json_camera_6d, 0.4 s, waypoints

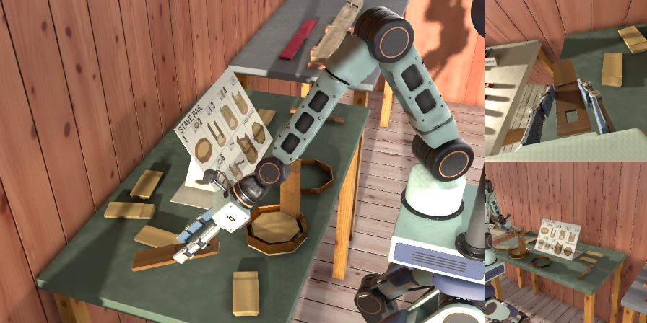R -132 191 1327, -71 62 35, 0 -49 87, 57. Base. Camera 1856, -3 -82 -57
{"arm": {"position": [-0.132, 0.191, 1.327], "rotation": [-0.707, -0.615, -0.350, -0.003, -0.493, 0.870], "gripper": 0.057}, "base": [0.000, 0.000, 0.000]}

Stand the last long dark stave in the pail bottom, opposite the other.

{"arm": {"position": [-0.084, 0.152, 1.312], "rotation": [-0.814, -0.217, -0.538, -0.395, -0.472, 0.788], "gripper": 0.047}, "base": [0.000, 0.000, 0.000]}
